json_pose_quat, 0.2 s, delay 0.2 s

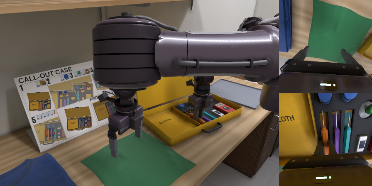R 383 -183 809, 0 0 -100, -36 -93 0, 20. L 453 245 905, 0 0 -100, 0 -100 0, 110. Base. Camera 81 684 1365, 53 -72 -44, -80 -59 0
{"right": {"position": [0.383, -0.183, 0.809], "rotation": [0.001, 0.983, -0.185, 0.001], "gripper": 0.020}, "left": {"position": [0.453, 0.245, 0.905], "rotation": [0.001, 1.000, 0.000, -0.001], "gripper": 0.110}, "base": [0.000, 0.000, 0.000]}

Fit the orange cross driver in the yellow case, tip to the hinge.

{"right": {"position": [0.379, -0.181, 0.807], "rotation": [0.000, 0.983, -0.186, 0.002], "gripper": 0.016}, "left": {"position": [0.453, 0.245, 0.906]}}
